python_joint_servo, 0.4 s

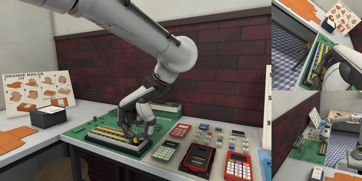R joints 15 8 103 8 92 -137, 521 2 46, 0 -4 -100, 10 99 -4, 0, tips 24 53 154, 26 80 157, 9 64 89, -15 61 80, -31 60 72. Torso joints 291. Base. Camera 97 -271 309, 83 53 -20, 53 -85 -3
arm.servo_j([0.255, 0.138, 1.802, 0.132, 1.614, -2.397])
arm.gripper.move(0.000)
arm.move_thumb(0.024, 0.053, 0.154)
arm.move_index(0.026, 0.080, 0.157)
arm.move_middle(0.009, 0.064, 0.089)
arm.move_ring(-0.015, 0.061, 0.080)
arm.move_little(-0.031, 0.060, 0.072)
torso.move(0.291)
base.move(0.000, 0.000, 0.000)

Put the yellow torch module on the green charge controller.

arm.servo_j([0.253, 0.142, 1.796, 0.118, 1.618, -2.392])
arm.move_thumb(0.025, 0.059, 0.151)
arm.move_index(0.027, 0.073, 0.154)
arm.move_ring(-0.015, 0.062, 0.079)
